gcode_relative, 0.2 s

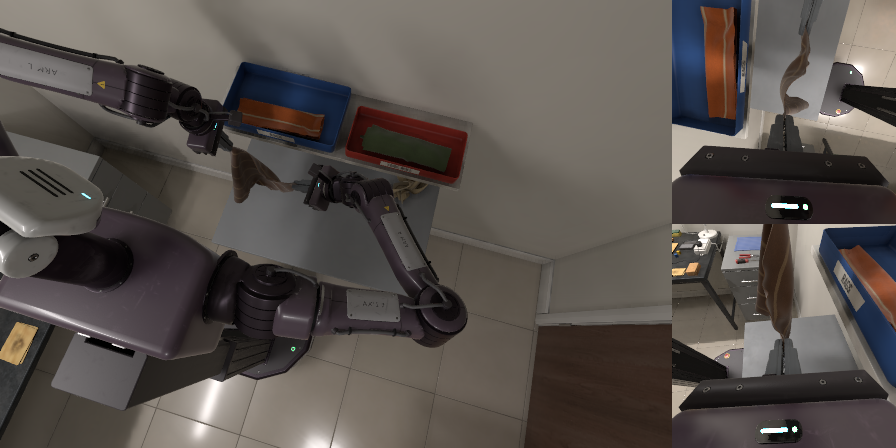R 399 -145 1110, 10 79 -61, 99 -6 8, 2. L 401 22 1250, 12 -11 -99, -99 -9 -12, 2. Base. Camera 62 -351 2041, 27 8 -96, 28 -96 0

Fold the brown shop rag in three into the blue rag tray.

T1 G91 G1 X-2.6 Y-5.3 Z24.8 A-6.4 B0.0 C2.0 S3.0
T2 G91 G1 X-2.5 Y9.8 Z5.7 A-1.8 B-0.1 C-3.0 S3.0
